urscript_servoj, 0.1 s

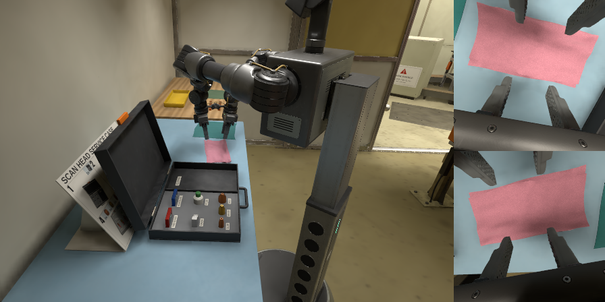R joints 87 16 -105 109 -68 -16 135, 471 -77 102, 13 13 -98, 71 -71 0, 52. L joints 97 -6 -128 72 -48 26 38, 539 -12 101, -13 -12 -98, -70 72 0, 52. Torso joints 849. Base. Camera -294 965 697, 51 -72 -47, -80 -60 3
servoj([1.5102, 0.2857, -1.8351, 1.8971, -1.1949, -0.2732, 2.3616]) # right
rq_move(134) # right
servoj([1.6845, -0.1105, -2.2310, 1.2485, -0.8445, 0.4515, 0.6599]) # left
rq_move(135) # left
set_torso([0.849])
set_base([0.000, 0.000, 0.0000])

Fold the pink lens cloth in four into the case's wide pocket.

servoj([1.4942, 0.2835, -1.8485, 1.8849, -1.1794, -0.2886, 2.3519]) # right
servoj([1.6666, -0.1110, -2.2329, 1.2486, -0.8365, 0.4299, 0.6661]) # left
set_base([0.000, 0.000, 0.0002])
